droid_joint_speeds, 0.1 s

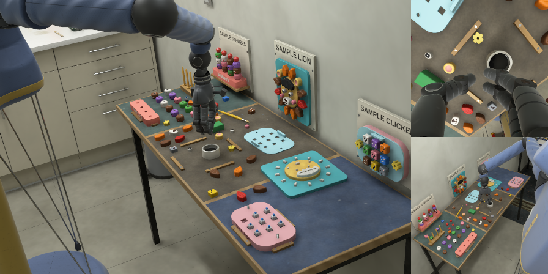R joints 92 79 -116 113 -68 -9 -78, 544 -569 888, 0 0 -100, -94 -35 0, 13, tips 0 -19 177, 15 17 178, -15 17 178. Torso joints 822. Base. Camera -620 -1880 1735, 59 67 -45, 71 -70 -11

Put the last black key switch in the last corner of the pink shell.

[-0.09, -0.47, 0.09, -0.01, 0.01, -0.01, -0.34, 0.91, 0.000, 0.000, 0.000, 0.000, 0.000, 0.000, 0.000, 0.000, 0.000, -0.001, 0.000, 0.000, 0.00]
